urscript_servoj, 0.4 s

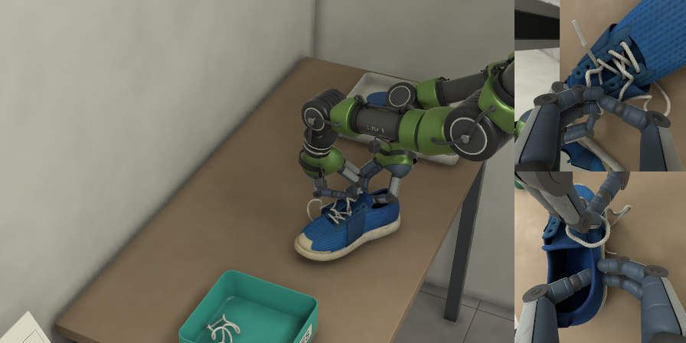R joints -11 8 57 56 -81 12, 485 16 54, 37 55 -75, 83 -56 -1, 1, tips 0 -11 128, 12 5 130, -12 8 131. L joints -14 19 59 0 -67 -148, 507 62 89, -46 -24 -85, 84 20 -51, 0, tips 0 7 130, 12 -5 131, -12 -6 132. Torso joints 822. Base. Camera 23 1438 1213, 37 -72 -59, -89 -45 -1
servoj([-0.1903, 0.1467, 0.9934, 0.9727, -1.4214, 0.2174]) # right
rq_move(253) # right
set_thumb([0.000, -0.011, 0.128]) # right
set_index([0.012, 0.005, 0.130]) # right
set_middle([-0.012, 0.008, 0.131]) # right
servoj([-0.2519, 0.3306, 1.0370, 0.0066, -1.1725, -2.5884]) # left
rq_move(255) # left
set_thumb([0.000, 0.007, 0.130]) # left
set_index([0.012, -0.005, 0.131]) # left
set_middle([-0.012, -0.006, 0.132]) # left
set_torso([0.822])
set_base([0.000, 0.000, 0.0000])

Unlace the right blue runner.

servoj([-0.1870, 0.1437, 0.9742, 0.9728, -1.4035, 0.1775]) # right
rq_move(255) # right
set_thumb([0.000, 0.004, 0.118]) # right
set_index([0.012, -0.005, 0.124]) # right
set_middle([-0.012, -0.006, 0.122]) # right
servoj([-0.2472, 0.3365, 1.0500, 0.0072, -1.1935, -2.5933]) # left
set_thumb([0.000, 0.000, 0.126]) # left
set_index([0.012, 0.000, 0.128]) # left
set_middle([-0.012, 0.000, 0.129]) # left
